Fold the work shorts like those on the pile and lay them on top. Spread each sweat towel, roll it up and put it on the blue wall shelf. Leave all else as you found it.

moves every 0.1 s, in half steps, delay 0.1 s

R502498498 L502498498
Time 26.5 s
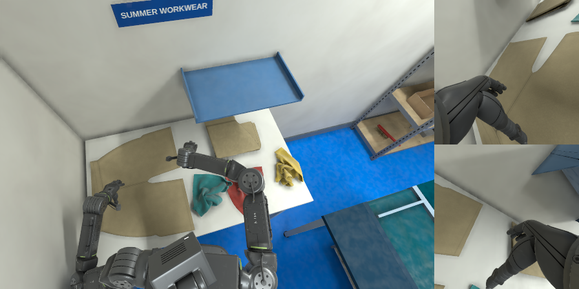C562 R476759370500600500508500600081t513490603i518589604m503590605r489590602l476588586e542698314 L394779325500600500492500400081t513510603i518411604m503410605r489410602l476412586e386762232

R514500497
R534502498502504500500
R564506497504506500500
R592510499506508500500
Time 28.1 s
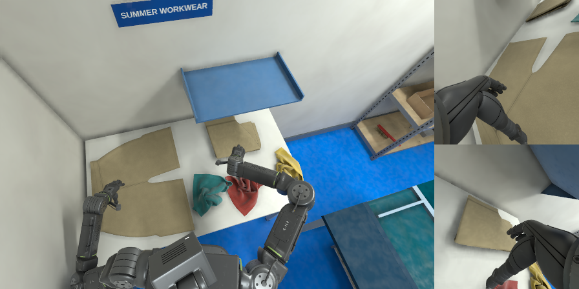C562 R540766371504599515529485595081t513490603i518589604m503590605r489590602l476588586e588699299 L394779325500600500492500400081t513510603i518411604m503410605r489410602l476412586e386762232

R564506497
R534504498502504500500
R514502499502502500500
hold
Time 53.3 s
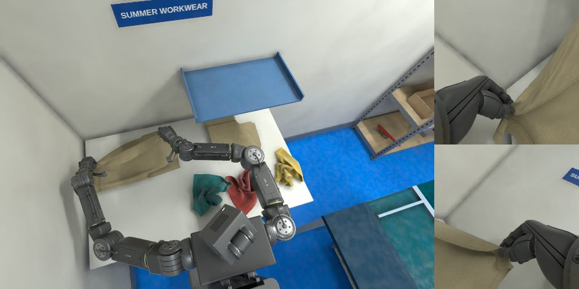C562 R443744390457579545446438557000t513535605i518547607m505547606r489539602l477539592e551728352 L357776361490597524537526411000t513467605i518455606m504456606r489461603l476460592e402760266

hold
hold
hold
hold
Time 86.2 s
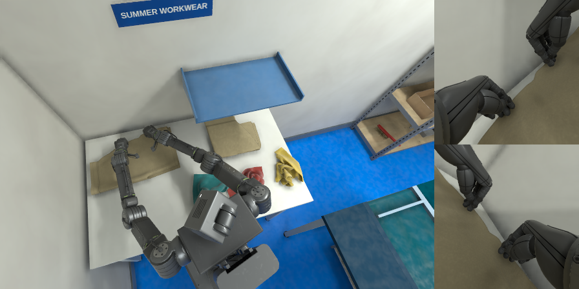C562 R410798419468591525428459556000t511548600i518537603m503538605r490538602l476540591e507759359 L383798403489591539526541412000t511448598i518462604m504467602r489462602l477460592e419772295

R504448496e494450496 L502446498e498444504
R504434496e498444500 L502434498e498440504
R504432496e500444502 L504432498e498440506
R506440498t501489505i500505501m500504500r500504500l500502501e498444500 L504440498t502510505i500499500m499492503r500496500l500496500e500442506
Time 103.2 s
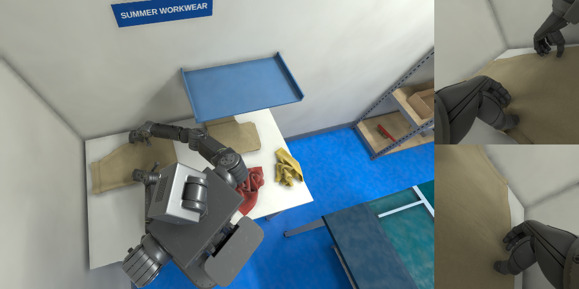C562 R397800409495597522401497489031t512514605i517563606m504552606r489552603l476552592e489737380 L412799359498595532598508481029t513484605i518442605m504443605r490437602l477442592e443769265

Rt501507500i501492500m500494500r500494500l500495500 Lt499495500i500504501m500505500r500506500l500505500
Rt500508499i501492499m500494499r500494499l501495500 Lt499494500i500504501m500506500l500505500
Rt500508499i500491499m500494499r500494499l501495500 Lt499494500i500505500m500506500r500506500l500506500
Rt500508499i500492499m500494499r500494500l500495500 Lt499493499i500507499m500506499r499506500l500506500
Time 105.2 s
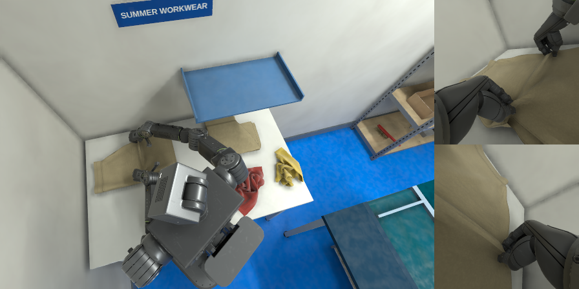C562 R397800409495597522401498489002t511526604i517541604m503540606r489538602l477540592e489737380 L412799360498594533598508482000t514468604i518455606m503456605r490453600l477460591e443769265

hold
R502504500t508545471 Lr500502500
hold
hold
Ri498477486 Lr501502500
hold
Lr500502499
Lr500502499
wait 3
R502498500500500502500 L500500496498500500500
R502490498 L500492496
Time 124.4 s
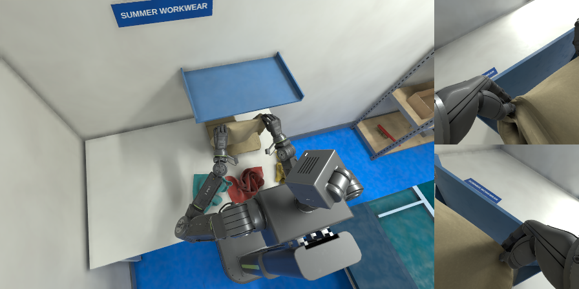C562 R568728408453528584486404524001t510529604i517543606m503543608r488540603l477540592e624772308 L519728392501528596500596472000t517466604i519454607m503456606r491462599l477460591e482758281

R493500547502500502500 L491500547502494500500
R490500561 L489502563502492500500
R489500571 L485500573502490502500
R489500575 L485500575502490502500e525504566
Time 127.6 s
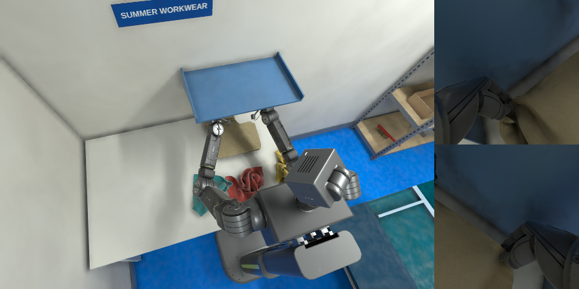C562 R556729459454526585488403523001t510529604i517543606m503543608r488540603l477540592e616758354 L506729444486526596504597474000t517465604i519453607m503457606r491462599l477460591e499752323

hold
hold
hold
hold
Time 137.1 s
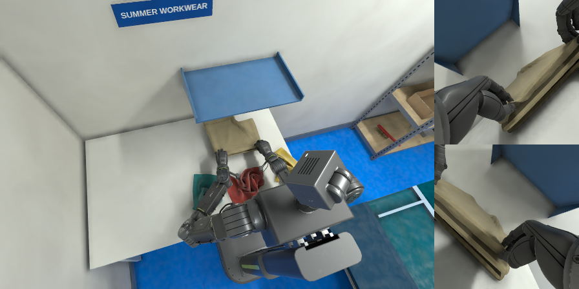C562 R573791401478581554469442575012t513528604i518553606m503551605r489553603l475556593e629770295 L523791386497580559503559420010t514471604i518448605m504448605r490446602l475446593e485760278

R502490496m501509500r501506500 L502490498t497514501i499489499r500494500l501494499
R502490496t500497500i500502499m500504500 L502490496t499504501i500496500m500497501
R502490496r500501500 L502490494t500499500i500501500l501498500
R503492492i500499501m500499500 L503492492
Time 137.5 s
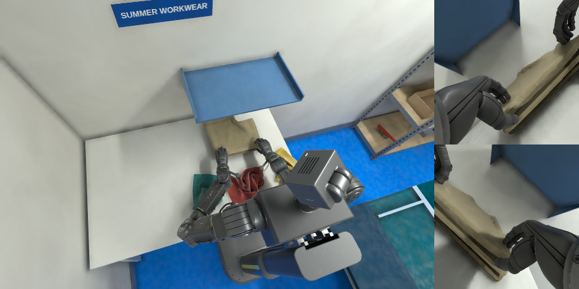C562 R573790400478581554469442575028t513519604i518560605m503560605r490559602l477560592e629770295 L523790386498581559504559419030t512482605i517439605m503440605r490441602l476440592e485759278

R503492488t500501500 L505492488m500501500
R507492481 L507490481
R508488473 L508488473
R510482467 L510484467
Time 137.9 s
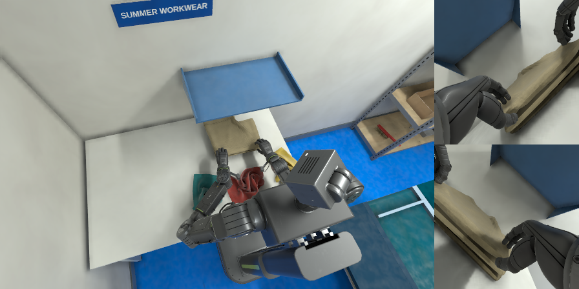C562 R574788398478581554469442575027t513520604i517559606m504559605r490559602l477560592e630770293 L524788383498581559504559419027t512481604i517441605m503441606r490440602l477439592e484759276

R511478463 L511478463e486490479
R513470459 L513470459
R515464457e523488464 L515464455
R513460457e532488472 L513460457
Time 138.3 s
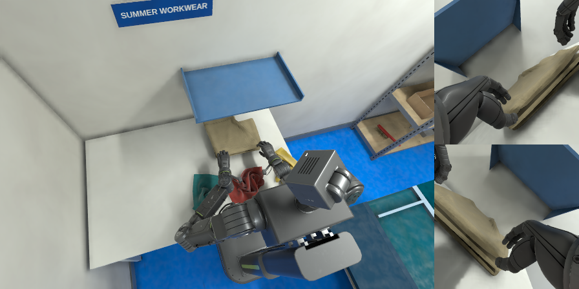C562 R576784391478581554469442575027t513520604i517559606m504559605r490559602l477560592e632768287 L526784377498581559504559419027t512481604i517441605m503441606r490440602l477439592e482757272

R513462461e537490479 L513462461
R510468467e533492488 L512468469
R508476477e527494492 L508476477
R505486486e518496497 L505486486
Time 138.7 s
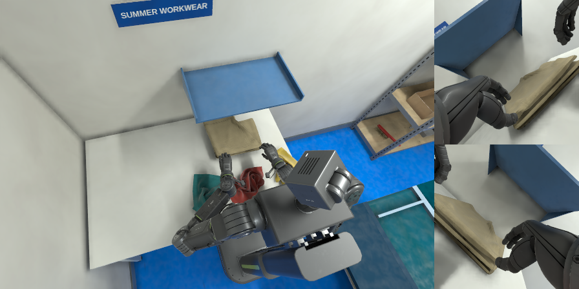C562 R578778386478581554469442575027t513520604i517559606m504559605r490559602l477560592e638766284 L528778371498581559504559419027t512481604i517441605m503441606r490440602l477439592e480755269

Re510498497 L503494492
hold
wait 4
R502500502 L502500500
hold
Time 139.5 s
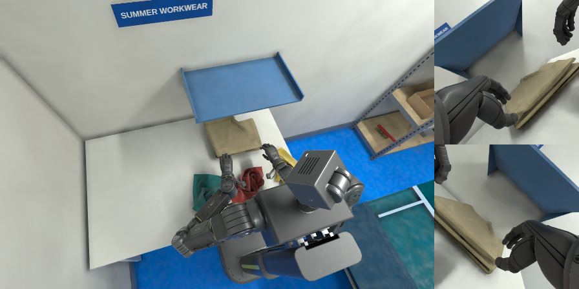C562 R578777385478581554469442575027t513520604i517559606m504559605r490559602l477560592e639766284 L528778370498581559504559419027t512481604i517441605m503441606r490440602l477439592e480755268

hold
hold
L502498500
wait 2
Rt503502500i500503500m500501500
Rt524513498i501519500m500511503r499504501l500501500
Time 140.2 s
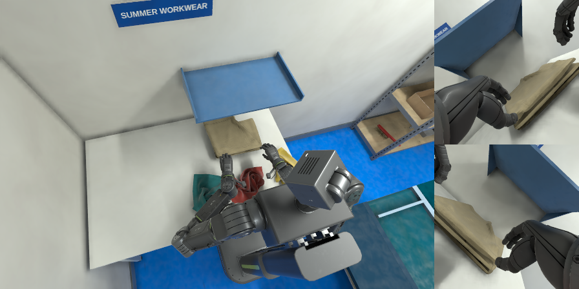C562 R578778385478581554469442575027t513520604i517560606m504559605r490559602l477560592e639766284 L528778371498581559504559419027t512481604i517441605m503441606r490440602l477439592e480755269

Rt540530487i503538494m500533502r499515502l497509499
Rt539544473i504552479m500557489r497540496l494521496
Rt516550464m500553480r497551484l492534486
Rt494541469i502521484m500534480r497542479l494529484
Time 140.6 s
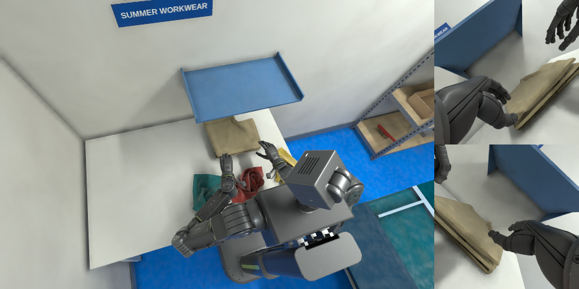C562 R578778385478581554469442575037t560563581i521612590m503614598r487598600l471582588e639766284 L528778371498581559504559419027t512481604i517441605m503441606r490440602l477439592e480755269

Rt491523482i501508492r499523484l497517488
Rt491511491i501504495m500506494r499509491l499507494
Rt495503498l498505495
R498502504r500502497e505504512 L500498498
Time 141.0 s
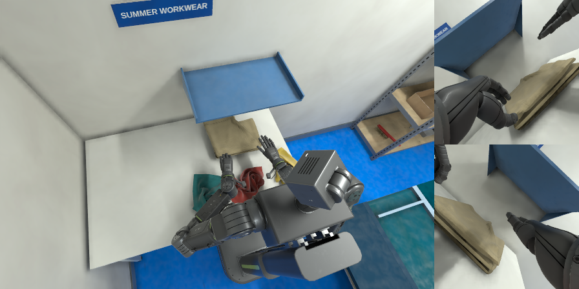C562 R578778385478581554469442575024t548587562i522620582m503629586r485620584l467601574e639766284 L528778371498581559504559419027t512481604i517441605m503441606r490440602l477439592e480755269

R493504515498498500500t498500501r500502497e512508533 L496498496
R484508529496496498500r500502497e521516563 L488496495
R473512544494496496500e525520594 L479492493498500500500
R464514553492494497500e522518615 L475490492
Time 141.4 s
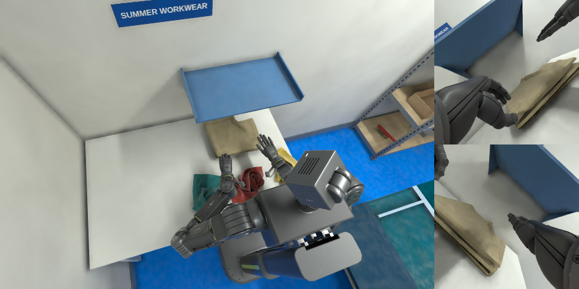C562 R575779389478582552467443576025t546587563i523620581m503629585r486619585l466603572e641769293 L526777370498581559504559419027t512481604i517441605m503441606r490440602l477439592e479754268

R460516559490494495500e510514614 L471490492
R458518559490494495500e491510603 L471490492498502500500
R458516557490494495500 L471490490
R456516555490492495500e478504590 L471490490
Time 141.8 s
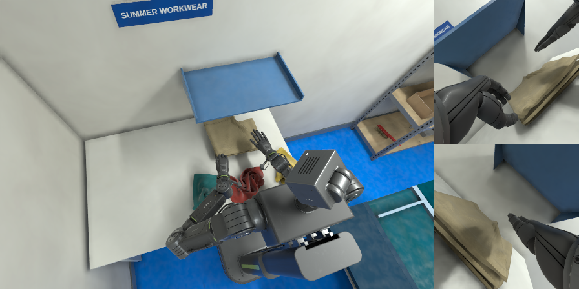C562 R568782399479586546463449578025t546587563i523620581m503629585r486619585l466603572e641771310 L521776369498582558503558418027t512481604i517441605m503441606r490440602l477439592e474749266

R454516553490492497500e483498595 L473490490498500500500
R452518554490492497500e478494590 L473490490
R452518552490494497500e468490581 L473488490498500500500
R449516550492494497500e465488577 L471488490
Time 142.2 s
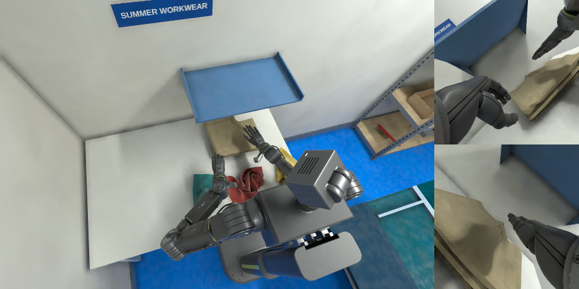C562 R560786408479589540459455579025t546587563i523620581m503629585r486619585l466603572e637770325 L517774367499582557503557418027t512481604i517441605m503441606r490440602l477439592e470745265

R445514546494496496500e468482581 L471490488498502502500
R441514542e472478582 L473490490
R439512539496498498500e465474577 L479490491
R438512537496498498500e463472573 L488494495
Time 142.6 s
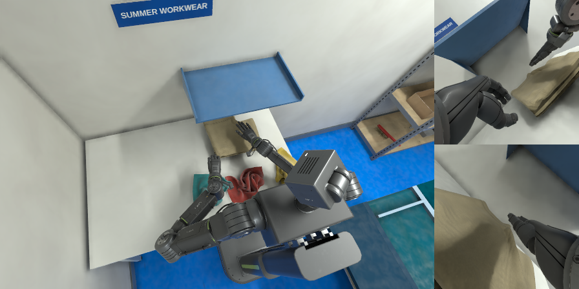C562 R550789416480591537456458580025t546587563i523620581m503629585r486619585l466603572e631767338 L512773366498583556502556417027t512481604i517441605m503441606r490440602l477439592e466739263

R438512535496498498500e452472562 L494496496
R438514533496498498500
R438514533496496498500
R438518535496496498500
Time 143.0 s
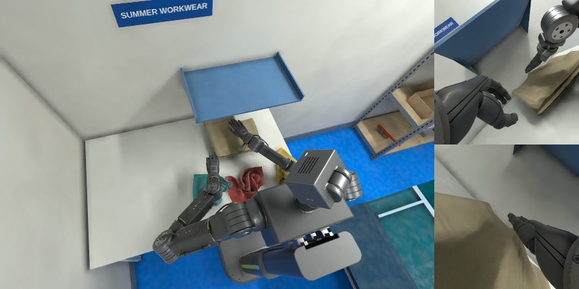C562 R540791421481592534455461580025t546587563i523620581m503629585r486619585l466603572e622763347 L511772365498583556502556417027t512481604i517441605m503441606r490440602l477439592e465738263

R443522538494496496500
R451528540
R461538541494498498500
R487538537496502498500
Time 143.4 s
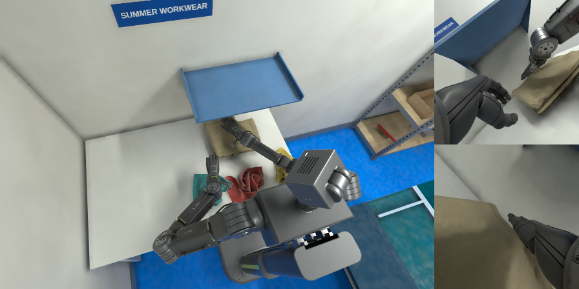C562 R530796428482593531452464580025t546587563i523620581m503629585r485620585l466603572e611758353 L511772365498583556502556417027t512481604i517441605m503441606r490440602l477439592e465738263

R520526529
R550512522498506500500
R568504519500506500500
R575502517500508500500
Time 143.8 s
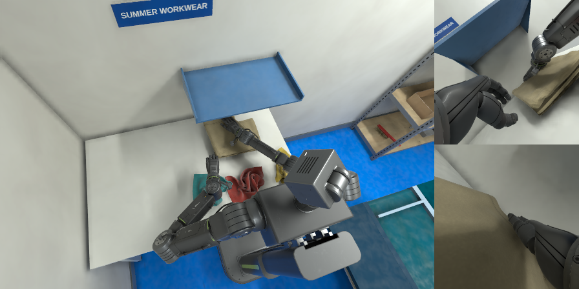C562 R536800433483594530454466582025t546587563i523620581m503629585r485620585l466603572e613757354 L511772365498583556502556417027t512481604i517441605m503441606r490440602l477439592e465738263

R575500517500508500500
R575498517500510500500
R575500515500510500500
R573492511500510500500e554506500
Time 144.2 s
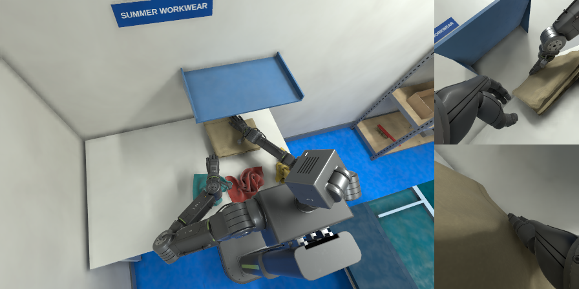C562 R548800436485594531459466584025t546587563i523620581m503629585r486620584l466603572e621759353 L511772365498583556502556417027t512481604i517441605m503441606r490440602l477439592e465738263

R570482501e558508494
R559468488e555510486
R550456474
R539450463
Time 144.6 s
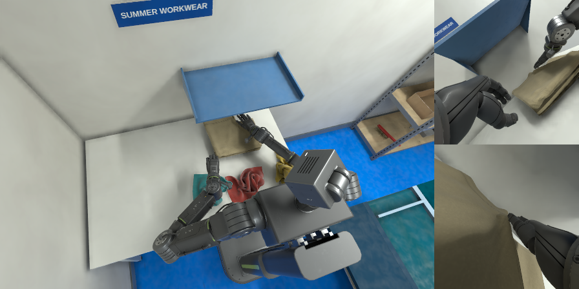C562 R558796435486594531461466586025t546587563i523620581m503629585r486620584l466603572e631760351 L511772366498583556502556417027t512481604i517441605m503441606r490440602l477439592e465738263

R533448454
R527454454r500502497
R521464456
R514476469
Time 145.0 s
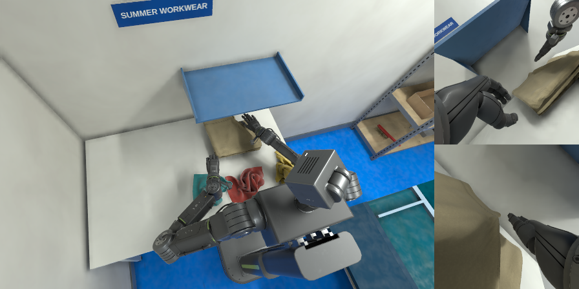C562 R563788428486594531461466586025t546587563i523620581m503629585r486620584l466603572e638762348 L511772365498583556502556417027t512481604i517441605m503441606r490440602l477439592e465738263

R507486481
hold
hold
hold
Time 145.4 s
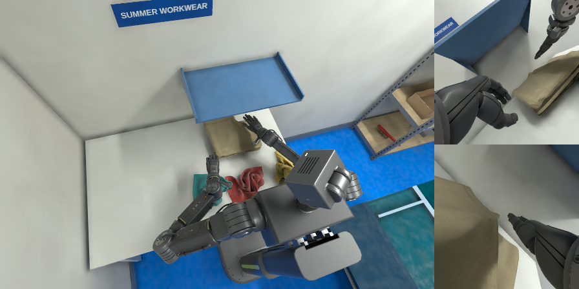C562 R563786425486594531461466586025t546587563i523620581m503629585r486620585l466603572e639762347 L511772366498583556502556417027t512481604i517441605m503441606r490440602l477439592e465738263

R509494489
R519490479
R532484466498500498500
R541480455496500498500
R550482448494500496500
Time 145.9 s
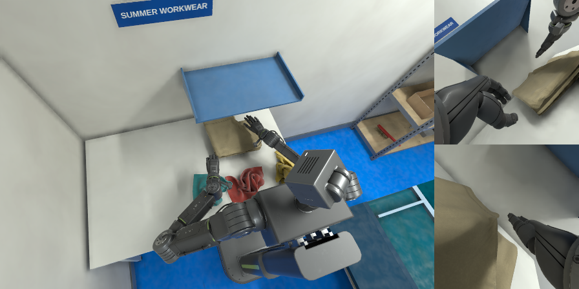C562 R567785422486594530461467586025t546587563i523620581m503629585r486620585l466603572e644763344 L511772365498583556502556417027t512481604i517441605m503441606r490440602l477439592e465738263

R554486448
R559490450494500496500
R563494453e564486475
R565494457494500496500
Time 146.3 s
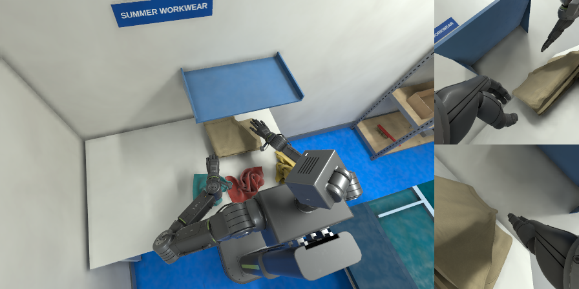C562 R576783413488595528461470587025t546587563i523620581m503629585r486620585l466603572e654762339 L511772365498583556502556417027t512481604i517441605m503441606r490440602l477439592e465738263

R565496461494502498500
R558496468494502498500
R546498475
R529498486496500498500
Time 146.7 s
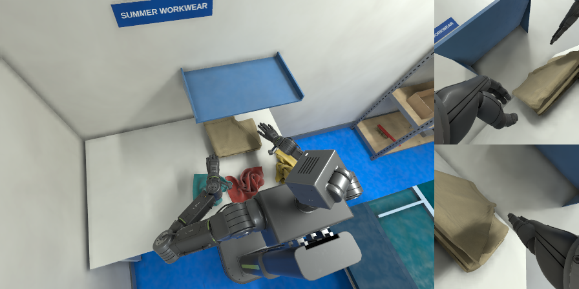C562 R586782407489596525461473588025t546587563i523620581m503629585r486620584l466603572e663759335 L511772365498583556502556417027t512481604i517441605m503441606r490440602l477439592e465738263

R516500493498500498500
hold
hold
hold
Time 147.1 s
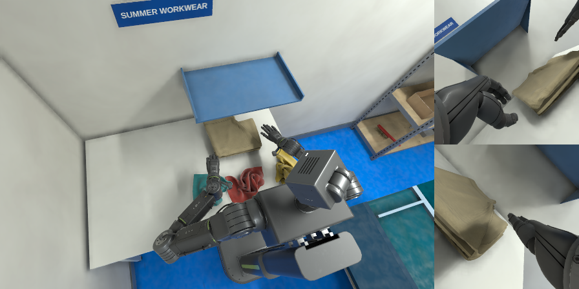C562 R588782406490597524461474588025t546587563i523620581m503629585r486620584l466603572e665758335 L511772366498583556502556417027t512481604i517441605m503441606r490440602l477439592e465738263

Rr500501499
Rt509494504i499496505m500498503
R500498498t519473517i497487513m500489510r500495504l501500501
Rt512448532i496479518m500477516r502488510l503497504
Rt483428537i496474517m500467515r503477515l506491510
Rt451427525m500475510r503477513l508490510
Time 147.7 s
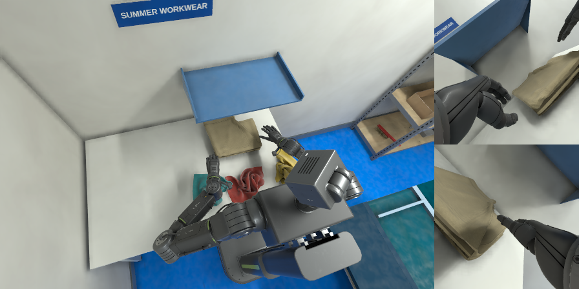C562 R588782406490597524461474588043t564552586i519604596m503612599r487612591l468601575e665758335 L511772366498583556502556417027t512481604i517441605m503441606r490440602l477439592e465738263

Ri499489505m500484504r502483508l507489509
Rt472475499r501491503l504493505
Rt489491498
Rl501499501
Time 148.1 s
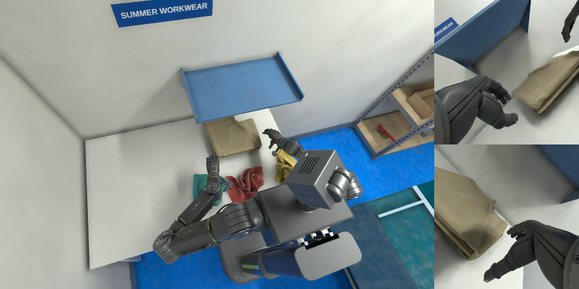C562 R588782406490597524461474588081t516492604i518589604m503590605r489591602l476588585e665758335 L511772365498583556502556417027t512481604i517441605m503441606r490440602l477439592e465738263

hold
R502490498t499499500e500488500 L500490498e498488502
R502474498e500472500 L502474498e498472502
R502454498e500456502 L502454498e498456502
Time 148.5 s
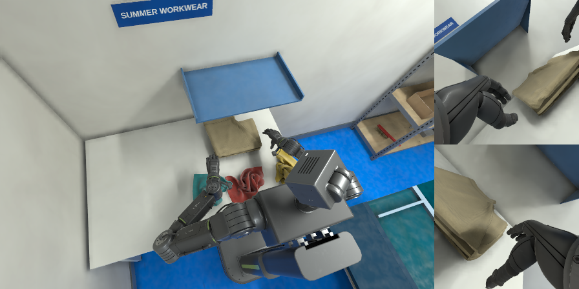C562 R588781406490597524461474588081t513489603i518589604m503590605r489590602l476588586e665756335 L511772365498583556502556417027t512481604i517441605m503441606r490440602l477439592e465737263

R502438498e500448504 L502438498e498446502
R502434498e500444504 L500434498e496442502
R500438500e500444504 L500436498e498442502
R500442500e500444502 L500442500e500444502
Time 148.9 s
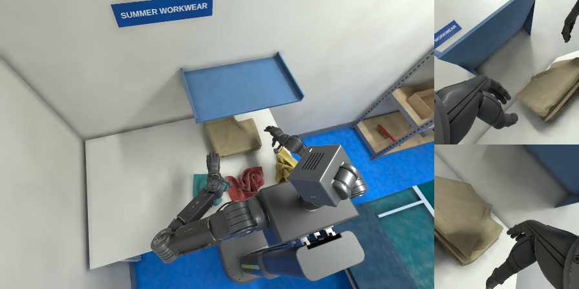C562 R588772406490597524461474588081t513489603i518589604m503590605r489590602l476588586e665747335 L511762365498583556502556417027t512481604i517441605m503441606r490440602l477439592e465727263

R500448498e500446498 L500448500e502448500
R502462498e500452494 L502462498e506456498
L502478498
hold
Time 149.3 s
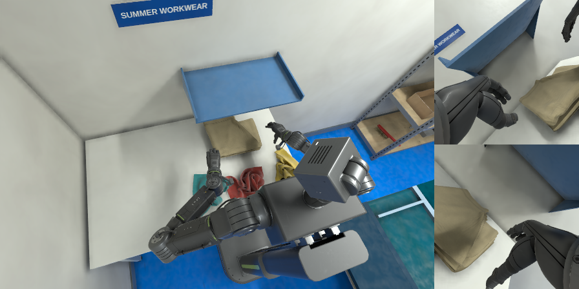C562 R588764406490597524461474588081t513489603i518589604m503590605r489590602l476588586e665739335 L511754366498583556502556417027t512481604i517441605m503441606r490440602l477439592e465720263

hold
hold
hold
B499504503
B497513509
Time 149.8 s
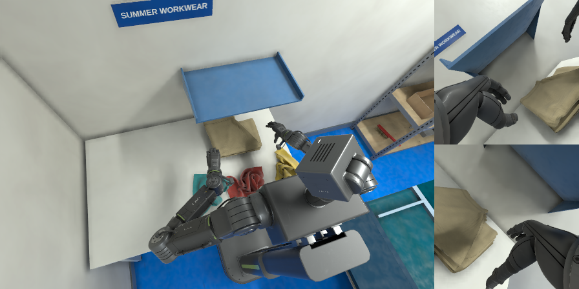C562 R588763406490597523461474588081t513489603i518589604m503590605r489590602l476588586e664739334 L511754366498583556502556417027t512481604i517441605m503441606r490440602l477439592e465720262

R498496496 B494525516
L491500493500500498500 B491535522
B489544528
B487550534
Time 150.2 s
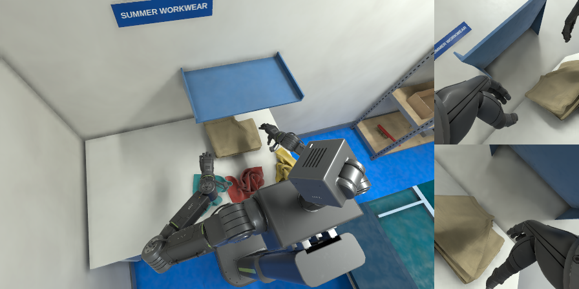C562 R571763400488597523456474586081t513489603i518589604m503590605r489590602l476588586e648739332 L496754355495583556506556417027t512481604i517441605m503441606r490440602l477439592e453719247

B486556537
B485559539
B484560540
B484559540
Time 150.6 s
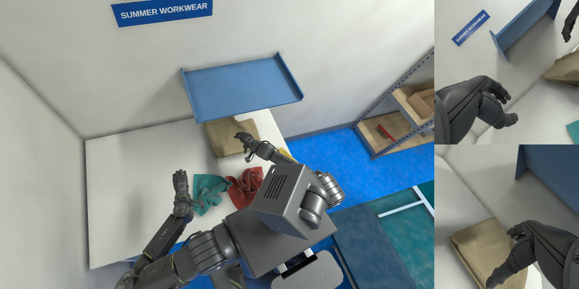C562 R535763384486597521446474580081t513490603i518589604m503590605r489590602l476588586e619739325 L466754331489583555516556419027t512481604i517441605m503441606r490440602l477439592e436719218

B485556537
B486552534
B488545530
B491537524
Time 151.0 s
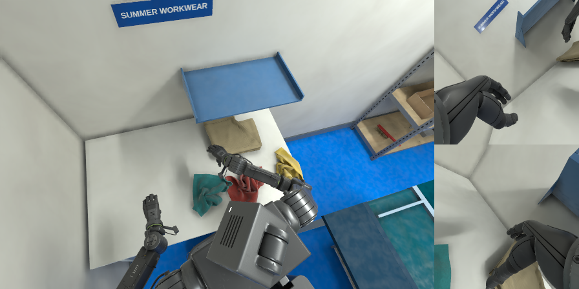C562 R502763363484597520438474574081t513490603i518589604m503590605r489590602l476588586e594739316 L439754303483583553525556421027t512481604i517441605m503441606r490440602l477439592e423719189

B494527518
B496516511
B498506504
hold
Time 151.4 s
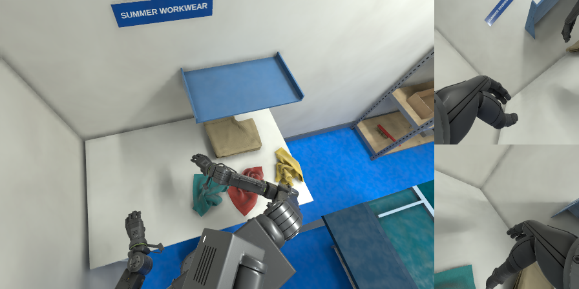C562 R489763354483597519434474571081t513490603i518589604m503590605r489590602l476588586e586739312 L429754290481583553529556422027t512481604i517441605m503441606r490440602l477439592e420720179

hold
hold
hold
hold
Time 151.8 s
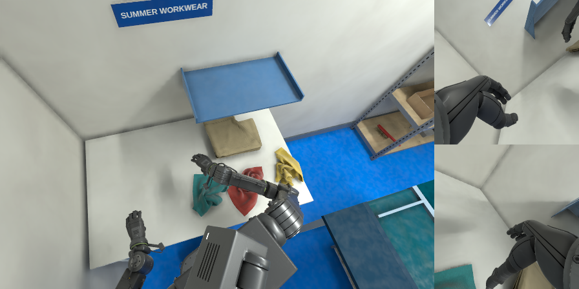C562 R490763355483597519434474571081t513490603i518589604m503590605r489590602l476588586e586739312 L430754292481583552529556422027t512481604i517441605m503441606r490440602l477439592e420719179

hold
hold
R502502500t500502501i500499501m500499500r500499500
R500512500498502498500t500508501i500490501m500494500r500494500l500496503
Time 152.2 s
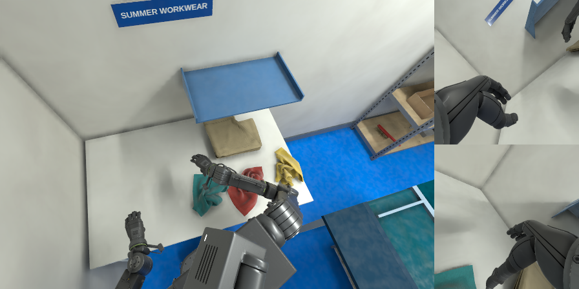C562 R490763355483597519434474571081t513490603i518589604m503590605r489590602l476588586e586739312 L430754291481583552529556422027t512481604i517441605m503441606r490440602l477439592e420719179

R498528498494504494500t500513501i500485501m500488500r500488500l500491505
R494548496489508491500t500512500m500489500r500488500
R492566497485512489500t500511500i500490500m500489500r500488500l500492503
R492578499483514487500t500512500i500488500m500488500r500488500l501490502
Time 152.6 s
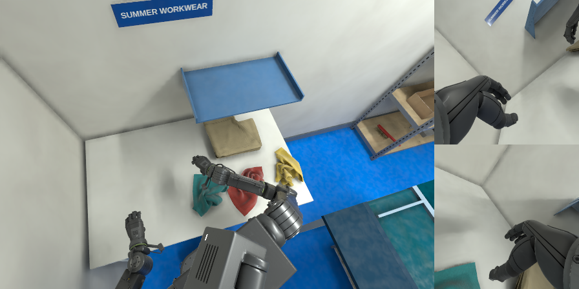C562 R490769354486598516436479574060t513503604i518574605m503578605r489577602l476580590e582741311 L430754291481583552529556422027t512481604i517441605m503441606r490440602l477439592e420719179

R492582499483514487500t500514500i500488500m500488500r500488500l500489501
R494584498483514485500t500512500i500490500m500488500r500488500l500487500
R494584498483514487500t500503500m500495500r500495500l500494500
R496584498485512489500t500503500m500494500r500495500l500494500
